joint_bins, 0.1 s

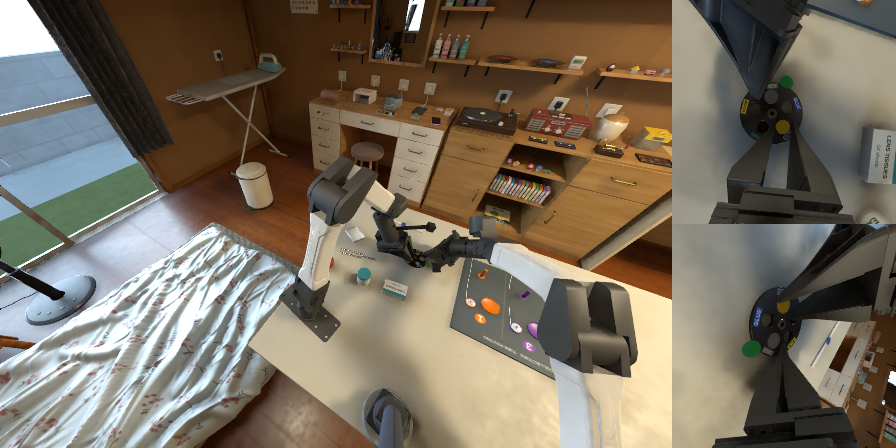R joints 36 53 67 22 60 53, 462 132 15, 15 71 -68, 6 68 73, 0. L joints 4 19 117 35 63 110, 416 161 19, 11 -47 -88, -97 -24 1, 21. Camera -99 53 647, 53 46 -71, 66 -75 0

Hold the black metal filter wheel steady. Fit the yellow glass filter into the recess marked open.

128 128 128 128 128 128 0 128 128 128 128 128 128 72
